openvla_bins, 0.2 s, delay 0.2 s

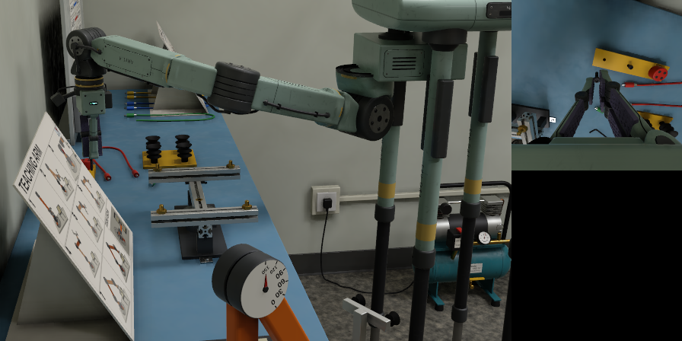R -376 -47 1701, -2 95 31, -38 -30 88, 8. Base. Camera 1452, 1 -95 -32

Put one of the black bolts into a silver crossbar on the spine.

161 124 114 130 68 108 0 128 128 128
